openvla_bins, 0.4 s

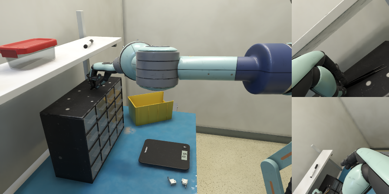R 309 -392 683, -88 47 -8, -19 -19 96, 96, tips 15 -12 123, 21 106 124, 4 106 125, -13 107 122. L -212 -52 843, -46 78 42, 86 51 0, 3, tips 14 -38 125, 23 -56 126, 6 -56 125, -10 -42 59. Camera 638, 0 -90 -43

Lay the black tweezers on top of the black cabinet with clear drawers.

128 128 128 128 128 128 255 128 128 128 128 128 128 128 128 128 128 128 128 149 108 114 128 128 128 70 129 139 128 129 117 128 128 116 128 128 129 132
